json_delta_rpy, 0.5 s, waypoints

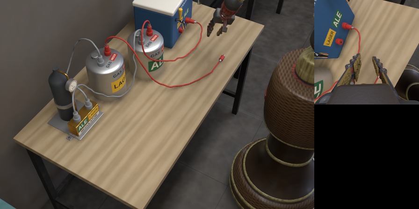R 511 -246 132, 28 -29 -92, -94 -28 -20, 39. Base. Camera 314 1349 1460, 19 -61 -77, -96 -29 -1

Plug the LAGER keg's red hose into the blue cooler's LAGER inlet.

{"arm": {"position": {"x": -45.9, "y": 54.2, "z": -17.5}, "rotation": {"roll": -0.2, "pitch": 9.9, "yaw": -26.8}}}
